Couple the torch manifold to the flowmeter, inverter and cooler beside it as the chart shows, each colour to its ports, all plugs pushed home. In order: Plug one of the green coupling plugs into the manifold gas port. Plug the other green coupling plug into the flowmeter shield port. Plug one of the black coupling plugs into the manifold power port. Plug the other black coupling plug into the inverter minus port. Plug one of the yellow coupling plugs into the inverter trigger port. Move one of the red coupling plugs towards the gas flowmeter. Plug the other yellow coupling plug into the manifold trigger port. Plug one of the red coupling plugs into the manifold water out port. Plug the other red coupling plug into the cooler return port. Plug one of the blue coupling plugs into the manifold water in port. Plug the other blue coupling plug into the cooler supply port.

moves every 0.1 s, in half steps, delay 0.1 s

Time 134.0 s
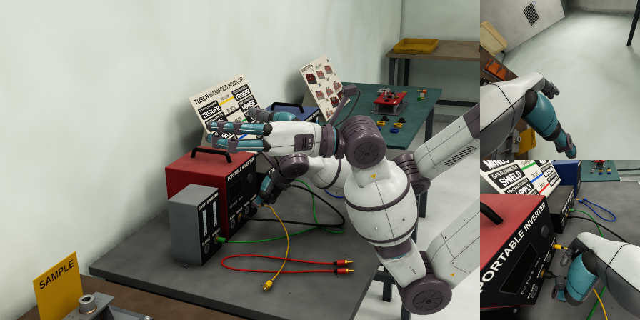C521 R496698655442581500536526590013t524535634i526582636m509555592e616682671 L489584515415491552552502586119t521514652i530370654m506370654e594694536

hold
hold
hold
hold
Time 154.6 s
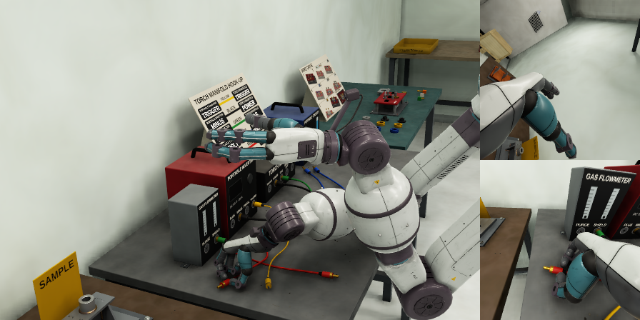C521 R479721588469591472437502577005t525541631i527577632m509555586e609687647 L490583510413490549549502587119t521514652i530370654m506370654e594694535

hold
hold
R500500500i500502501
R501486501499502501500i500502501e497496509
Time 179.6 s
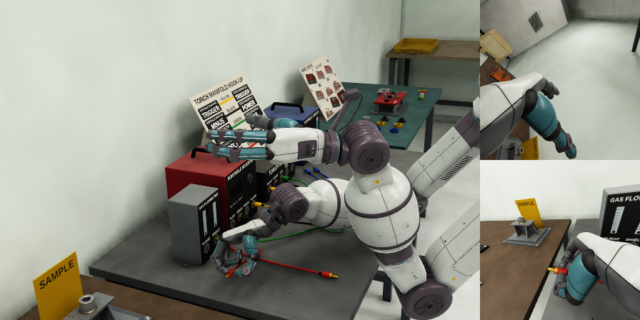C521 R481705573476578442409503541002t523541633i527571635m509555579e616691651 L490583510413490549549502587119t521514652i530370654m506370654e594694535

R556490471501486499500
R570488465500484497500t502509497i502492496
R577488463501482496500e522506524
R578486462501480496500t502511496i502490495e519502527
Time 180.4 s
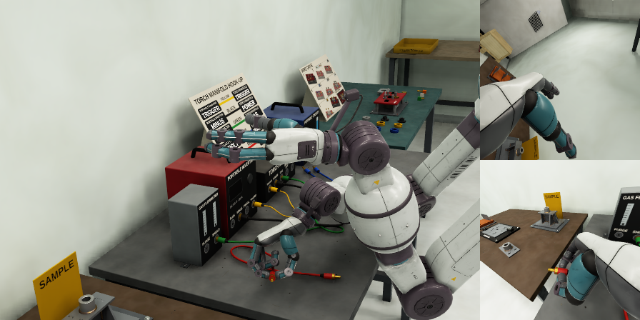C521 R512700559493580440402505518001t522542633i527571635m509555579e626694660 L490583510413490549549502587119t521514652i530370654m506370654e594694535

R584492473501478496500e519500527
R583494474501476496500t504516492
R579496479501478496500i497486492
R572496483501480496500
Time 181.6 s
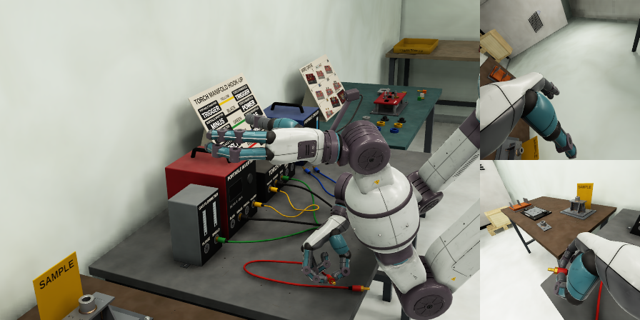C521 R542698551512581442401509491002t524542633i527571635m509556578e632695667 L490583510413490549549502587119t521514652i530370654m506370654e594694535

hold
hold
hold
Rt501508497m500499501
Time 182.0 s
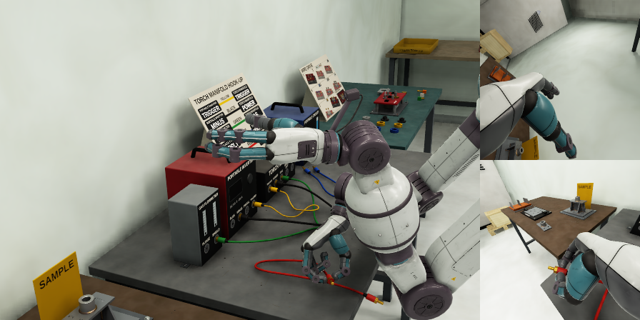C521 R542698551512581442401509491002t525541633i527572635m509556578e632695667 L490583510413490549549502587119t521514652i530370654m506370654e594694535

hold
hold
hold
hold
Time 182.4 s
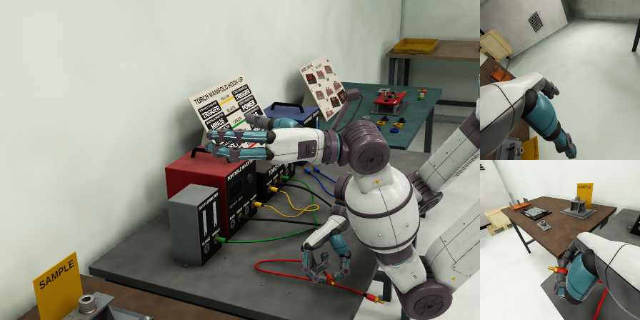C521 R542698551512581442401509491002t525541633i527572635m509556579e632695667 L490583510413490549549502587119t521514652i530370654m506370654e594694535

hold
hold
R495482511
R489464526
R485448544i501492496
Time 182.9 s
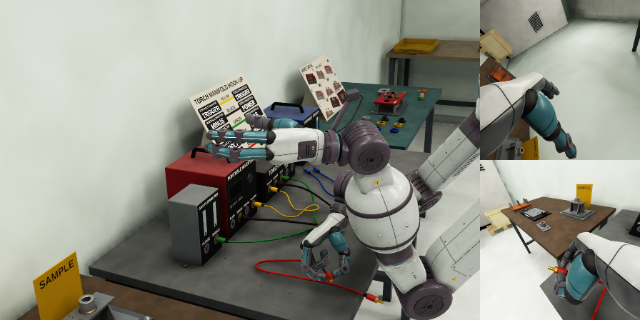C521 R541696553512581442401508491002t525541633i527572635m509555579e632694668 L490583510413490549549502587119t521514652i530370654m506370654e594694535

R487440560501502499500t501508497e484466546
R490438574501510499500i502492496e494468550
R496446582503522497500e508478544
R503458586503530494500t502509496i502491495e518488539
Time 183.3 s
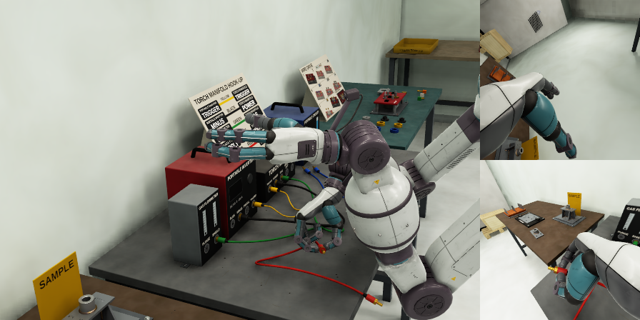C521 R539682569508581442400510500002t524541633i528572635m509555579e630687679 L490583511413490549549502587119t521514652i530370654m506370654e594694535

R506460586504532496500t502511495i502489494e522488538
R509468592504534496500t502513494i502488493e529488539
R510474593503534494500t502514494i502486493e530486540
R515482594503532494500t503516493i502485492
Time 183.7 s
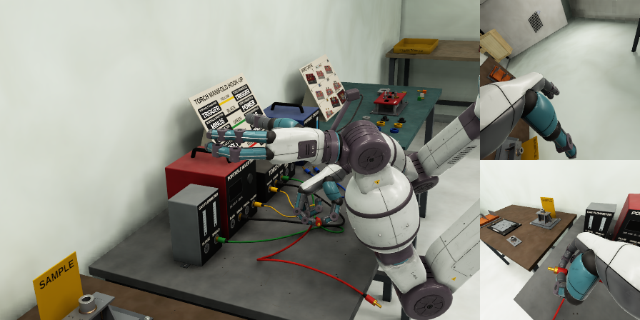C521 R540675586497582442403512522001t524542633i528571635m509555579e635685685 L490583510413490549549502587119t521514652i530370654m506370654e594694535

R516484596503530494500t503516492i502485491
R519488596504530493500i503485491
R519492596504530493500
R519496596503530494500
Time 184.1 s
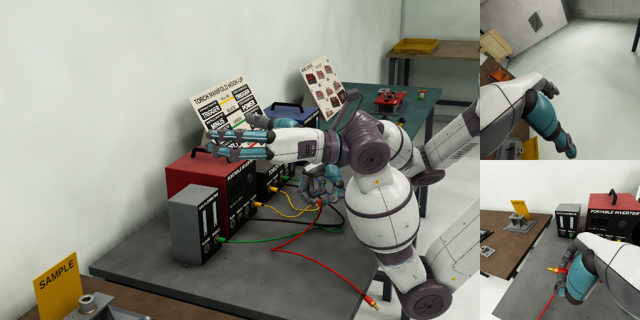C521 R543672607488583445411516544001t523542632i528571635m509555579e644683694 L490583510414490549549502587119t521514652i530370654m506370654e594694535

R520498594501528496500e552480544
R522502596503528494500e553476543
R522504596503528494500t504514494i501486492e554478539
R522506596501528496500t504515494e557478536
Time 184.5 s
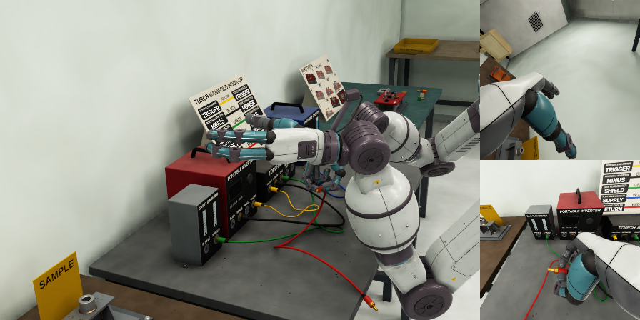C521 R547671628479583449423518562001t523542632i529571635m509555579e656679704 L490583510414490549549502587119t521514652i530370654m506370654e594694535

R523510594501528496500t504516493i501485491e559478534
R523508594501528496500e556476531
R523510594500528494500e556474529
R522516593500528494500
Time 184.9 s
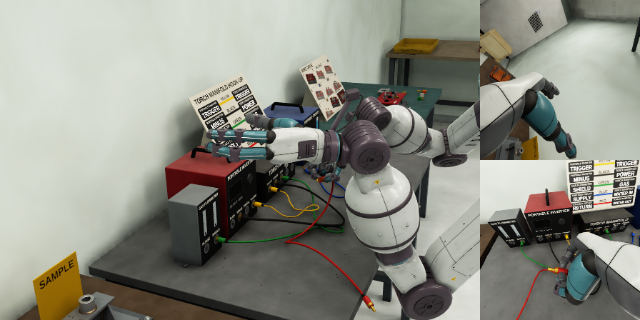C521 R552673649471584454438521576001t523542632i527571635m509555579e669674711 L490583510414490549549502587119t521514652i530370654m506370654e594694535

R522516593501526496500t504514494i503486493
R522518593500528494500t504515493i503486492
R522518593500528494500t503512495i501489494m500501499
R522520593500528494500i499488494e548478513
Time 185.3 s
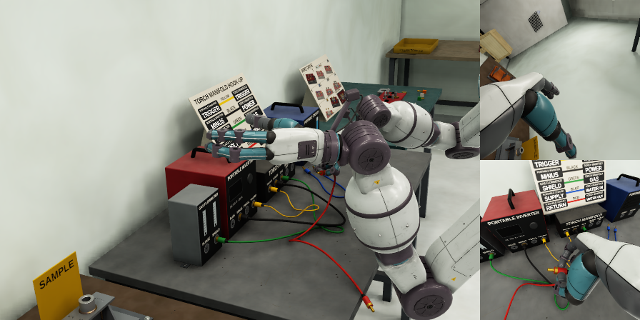C521 R557677670465585459456524587000t523542632i531571635m509555579e682669716 L490583510414490549549502587119t521514652i530370654m506370654e594694535

R520522592500528494500t504513494i500487492e544480512
R519524593500530494500t504512495i502488494e538486506
R517530592499530496500t503514494i502487493e534494502
R516528590500530497500t502512495i501488494
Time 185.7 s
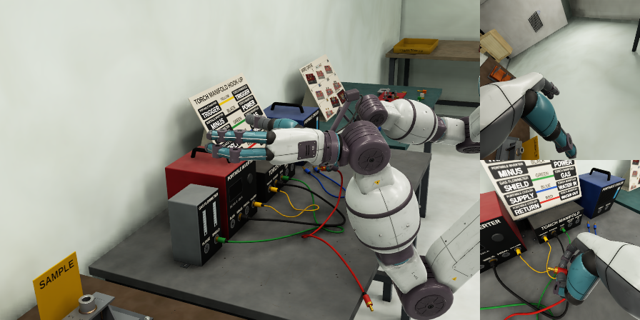C521 R561682691460585466477526594001t524542633i528571635m509556578e692665718 L490583510413490549549502587119t521514652i530370654m506370654e594694535

R514532589499532496500t503514494i502487492
R510528590499532496500t503512495i503488493
R507534590499532496500t503514494i503487492e506504494
R505538588499534496500t503516493i503485492m500499501e497508494
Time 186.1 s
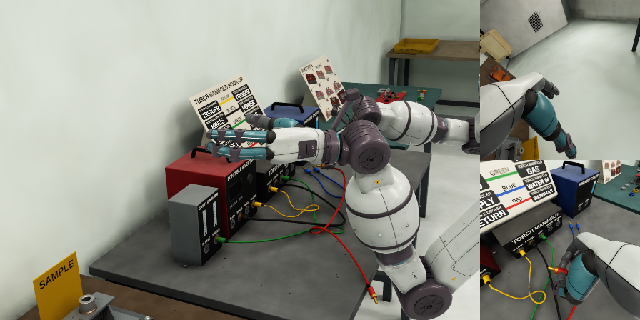C521 R564690713455586475502530596001t525542633i528571635m509556578e698666717 L490583510413490549549502587119t521514652i530370654m506370654e594694535

R500540586499536496500t502516492i502484490e486514492
R495542584496538496500i502484491e474520489
R487540579497538497500e464520488
R479544571497536497500
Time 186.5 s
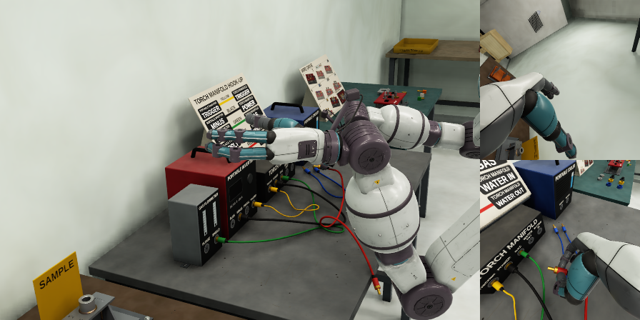C521 R563697730452586483526533591001t524542633i528571635m509555579e695669715 L490583510413490549549502587119t521514652i530370654m506370654e594694535

R473544566497534497500
R464542557499526499500
R457540550500514500500
R460534536
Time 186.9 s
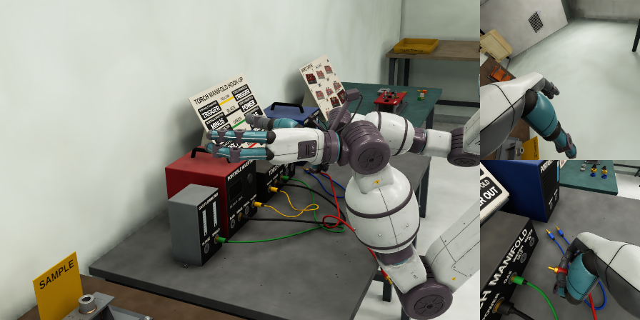C521 R557707744450586491545535582001t524542633i527571635m509555579e684674712 L490583510413490549549502587119t521514652i530370654m506370654e594694535

R468522525503502500500
R483510512
hold
hold
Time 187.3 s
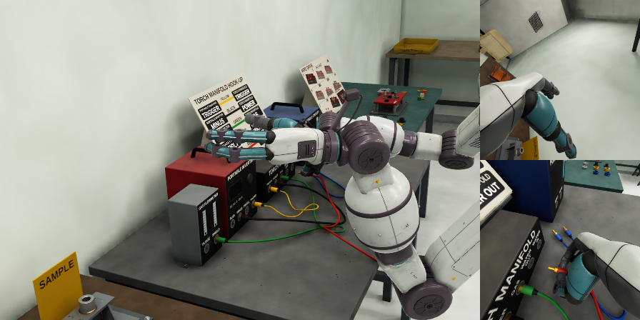C521 R551711748450586492547534582001t524542633i527571635m509555579e677676710 L490583511413490549549502587119t521514652i530370654m506370654e594694535

hold
R500502500t501512495i502488493m500501499
Rt501508497i502491495e503494506
Rt501507498i502493496
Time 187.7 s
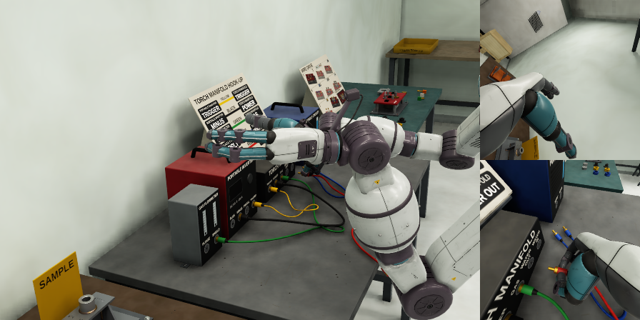C521 R551711748450586492546534582001t524542633i527571635m509556578e677676710 L490583510413490549549502587119t521514652i530370654m506370654e594694535

hold
hold
hold
hold
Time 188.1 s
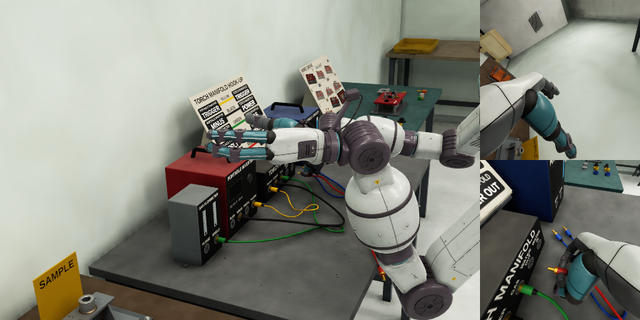C521 R551711748450586493546534582002t524541633i528571635m509556578e677675711 L490583510413490549549502587119t521514652i530370654m506370654e594694535

hold
hold
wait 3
R492500506499500499500
R480502512497502497500
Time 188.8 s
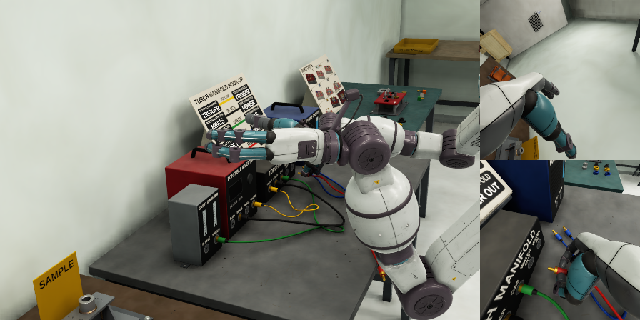C521 R551711748450586492546534582002t524541633i528571635m509556578e677675711 L490583510413490549549502587119t521514652i530370654m506370654e594694535

R473502516497502494500
R471502516497502492500
R473500516497502494500m500499501
R480500512t501509496i501491495
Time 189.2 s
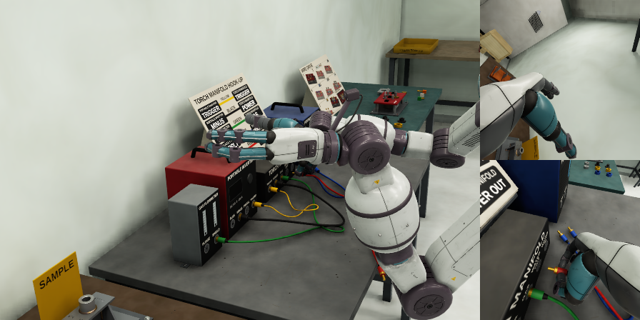C521 R545712752454588490549534580002t524541633i528571635m509556578e667674711 L490583510413490549549502587119t521514652i530370654m506370654e594694535

R492500506501502499500t501511495i501489494
Rt501513494i501488493
R500498500t501509496i501491495m500501499
Rt501507497i501493496
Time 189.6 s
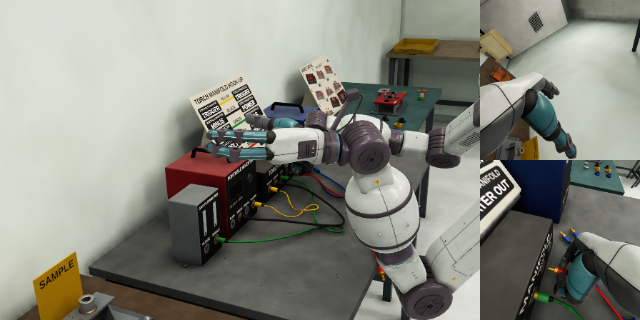C521 R544712753455589491550534580001t523541633i527571635m509556578e665674711 L490583510413490549549502587119t521514652i530370654m506370654e594694535

hold
hold
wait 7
R493500504
R485498507
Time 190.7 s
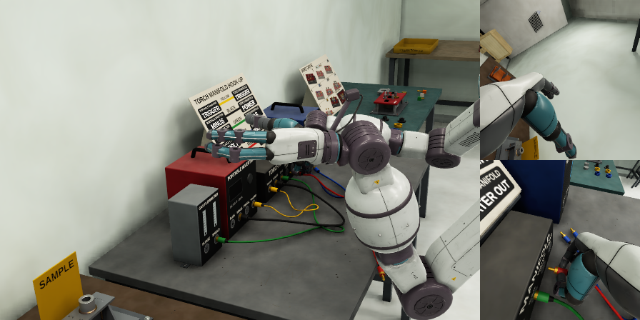C521 R544712753455589491550534580002t524541633i527571635m509556578e665674711 L490583510413490549549502587119t521514652i530370654m506370654e594694535

R482498507
R486500506
R493500504
hold
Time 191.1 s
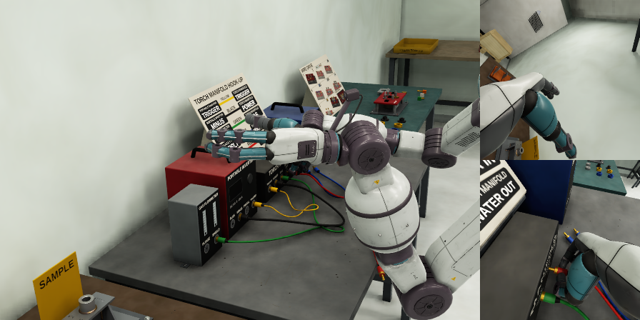C521 R540712754455589491550534580002t523541633i527571635m509556578e661673710 L490583510413490549549502587119t521514652i530370654m506370654e594694535

hold
hold
R494500503
R490500504499502499500
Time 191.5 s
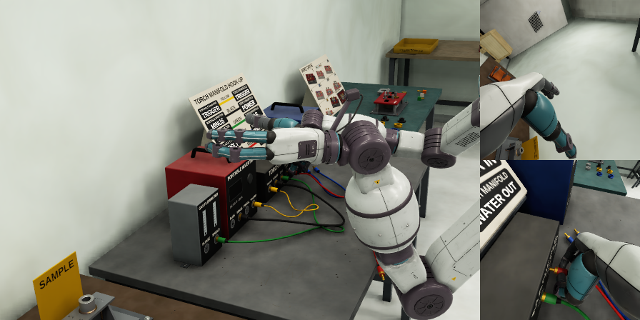C521 R540712754455589491550534580002t523541633i527571635m509556578e661673710 L490583510413490549549502587119t521514652i530370654m506370654e594694535

R486500506499504499500t501508497i502491496m500499501
R485500507t502510496i502490495
R485500507500502500500t502512495i503488493
R485500507t503513495i502487493
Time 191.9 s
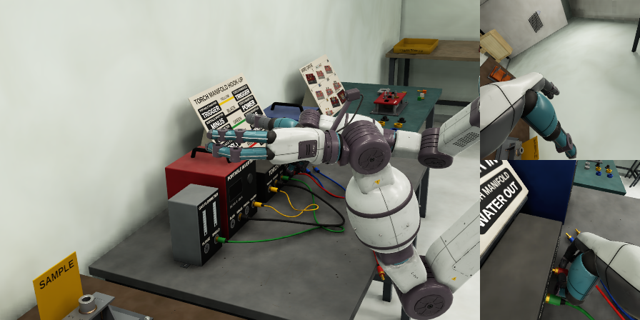C521 R538712755455589491552534578001t522542633i527571635m509556578e658673710 L490583510413490549549502587119t521514652i530370654m506370654e594694535

R482500507t504514494i502486492
R482502507t505516493i502485491
R485502507
hold
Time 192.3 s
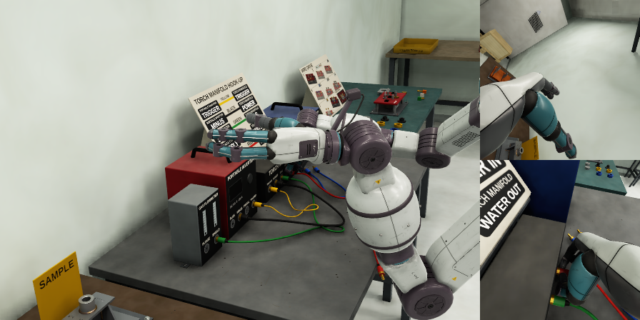C521 R536711756455589492553534578000t520543632i527571635m509556579e656673709 L490583510413490549549502587119t521514652i530370654m506370654e594694535

Ri500485491
hold
R490500504t505512495i499488493
R497502500t503504499i501496499
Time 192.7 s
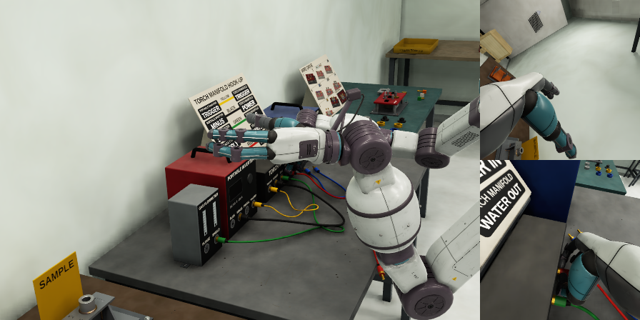C521 R536711756455589492553534578000t519543632i530571635m509556579e655673709 L490583510413490549549502587119t521514652i530370654m506370654e594694535

R504502499t501499500i501500500
R504502499i501501500
Rt500499500e503496506
Rt500499500i501501500
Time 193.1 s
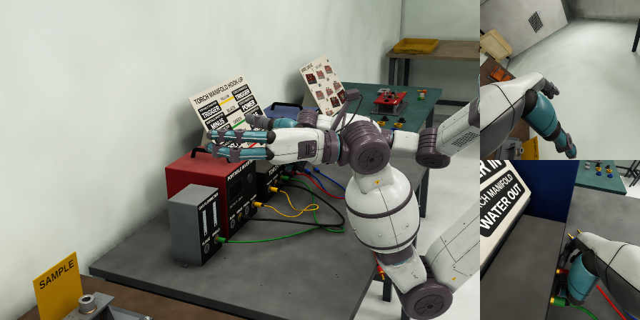C521 R537711756455589492552534578002t520541632i531572635m509556579e657673709 L490583510413490549549502587119t521514652i530370654m506370654e594694535

Rt501497500i501504500m500500501
R507488501t502492502i500510500m500499505
R513474501t503491501i497510500m500500507
R525460497506502506500t503495501i495506500m500500507
